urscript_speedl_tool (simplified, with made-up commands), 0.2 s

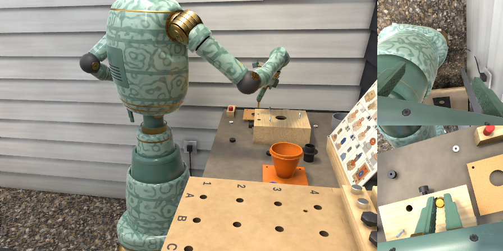R 315 507 1501, -37 92 11, 24 -2 97, 14. L -298 666 1726, 11 99 -5, 55 -1 84, 110. Base. Camera 1395, -1 39 92, 100 4 0

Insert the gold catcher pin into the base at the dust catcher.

right: speedl(in_tool([-0.025, -0.039, 0.052, 0.02, 0.00, -0.04]), a=5)
right: rq_move(255)
left: speedl(in_tool([0.000, 0.000, 0.000, 0.00, 0.00, 0.00]), a=5)
left: rq_move(0)
set_base([0.000, 0.000, 0.00])
